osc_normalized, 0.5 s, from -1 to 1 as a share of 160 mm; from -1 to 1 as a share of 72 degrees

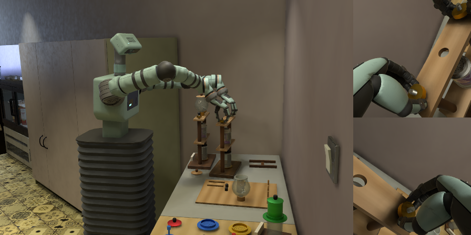R 580 -50 303, 0 0 -100, 96 -26 0, 22, tips 12 22 104, 18 57 105, 3 56 104. L 603 117 301, 0 0 -100, -86 50 0, 22, tips 13 -21 104, 18 -57 105, 3 -56 104. Base. Camera 736 -1928 697, -20 96 -20, 98 20 -3

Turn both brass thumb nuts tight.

[-0.002, -0.001, 0.000, 0.000, 0.000, 0.011, 0.82, -0.002, -0.025, 0.006, 0.002, 0.016, 0.004, 0.000, 0.000, 0.000, -0.001, 0.001, 0.000, 0.000, 0.000, 0.011, 0.81, 0.005, 0.020, 0.003, 0.004, -0.021, 0.006, 0.000, 0.000, 0.000, 0.000, 0.000, 0.000]
